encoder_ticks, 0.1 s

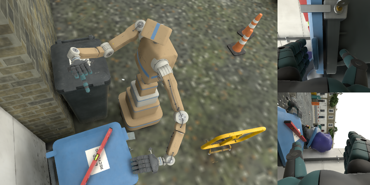R joints 71 0 58 96 -74 -56, 609 218 1378, -13 99 5, 1 -5 100, 156, tips 0 -96 181, 43 93 184, 14 93 184, -14 93 184, -43 93 184. L joints -15 67 46 9 59 60, 419 789 1010, 99 -10 -3, -3 0 -100, 116, tips 0 72 181, 43 -70 184, 14 -70 184, -14 -70 184, -43 -70 184. Torso joints 566. Camera 608 943 2499, -25 -43 -87, -94 32 11
2853,2047,2711,3145,1202,1411,156,0,-96,181,43,93,184,14,93,184,-14,93,184,-43,93,184,1882,2807,2566,2149,2724,2730,116,0,72,181,43,-70,184,14,-70,184,-14,-70,184,-43,-70,184,566

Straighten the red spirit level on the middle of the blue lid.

2853,2047,2712,3145,1202,1412,156,0,-98,180,43,93,184,14,93,184,-14,93,184,-43,93,184,1878,2808,2570,2152,2723,2729,117,0,74,181,43,-70,184,14,-70,184,-14,-70,184,-43,-70,184,566
